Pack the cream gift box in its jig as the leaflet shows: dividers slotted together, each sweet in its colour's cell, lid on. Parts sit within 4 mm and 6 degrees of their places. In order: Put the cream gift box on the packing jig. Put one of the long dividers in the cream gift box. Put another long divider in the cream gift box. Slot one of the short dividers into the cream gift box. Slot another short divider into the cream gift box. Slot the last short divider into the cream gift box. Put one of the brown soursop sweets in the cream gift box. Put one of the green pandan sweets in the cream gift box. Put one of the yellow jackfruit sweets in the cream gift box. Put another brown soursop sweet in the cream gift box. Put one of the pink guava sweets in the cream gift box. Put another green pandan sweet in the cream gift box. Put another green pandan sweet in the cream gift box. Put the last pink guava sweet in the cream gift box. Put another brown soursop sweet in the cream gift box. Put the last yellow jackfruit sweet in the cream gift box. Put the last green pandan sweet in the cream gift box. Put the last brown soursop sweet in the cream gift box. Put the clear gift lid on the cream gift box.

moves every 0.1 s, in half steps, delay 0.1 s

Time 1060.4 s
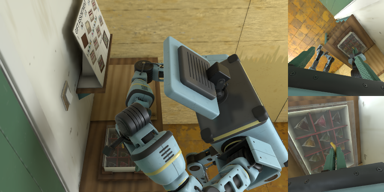C546 R470762429458591500409458499006e497720505 L483692369491599513451484586110e536683321

R501502502
R501504502
R500506500
R500506500
R502506499
R500508500
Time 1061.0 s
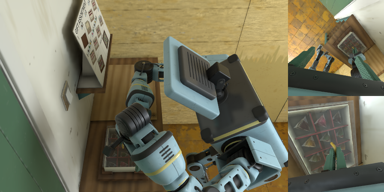C546 R470763429458591500409458499006e497720505 L483692369491599513451484586110e536683321

R500510500
R500512500
R500510500
R500510500
R500508500
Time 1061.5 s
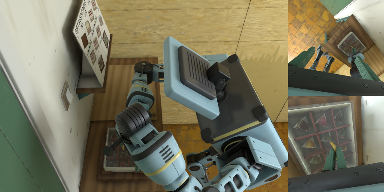C546 R470766429458591500409458499006e497722505 L483692369491599513451484586110e536683321

hold
R500500500
hold
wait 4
R500500500500500500514
hold
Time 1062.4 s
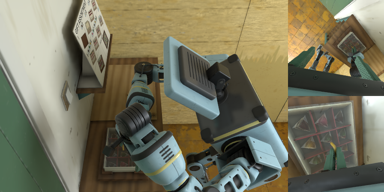C546 R470767429458591500409458499007e497722505 L483692369491599513451484586110e536683321

hold
hold
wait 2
R502496499
R504490500
R509480501
